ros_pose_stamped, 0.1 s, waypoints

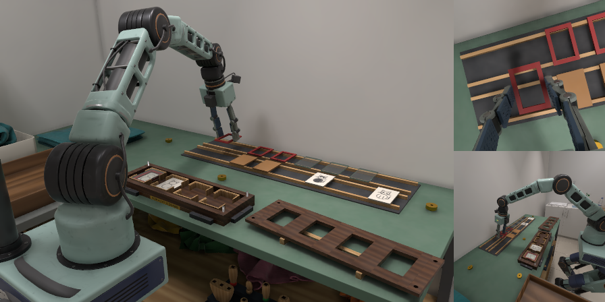R 697 217 86, 29 0 -96, 0 -100 0, 55. Base. Camera -336 -601 512, 73 58 -35, 61 -79 -3
pose: {position: {x: 0.6975, y: 0.2166, z: 0.0859}, orientation: {x: -0.990, y: -0.001, z: -0.144, w: 0.002}}
gripper: {position: 0.0550}
base: {forward: 0.0000, left: 0.0000, turn_left: 0.000}

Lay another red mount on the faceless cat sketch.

pose: {position: {x: 0.6237, y: 0.2081, z: 0.0927}, orientation: {x: -0.990, y: 0.000, z: -0.139, w: 0.004}}
gripper: {position: 0.0474}
base: {forward: -0.0001, left: 0.0003, turn_left: 0.000}
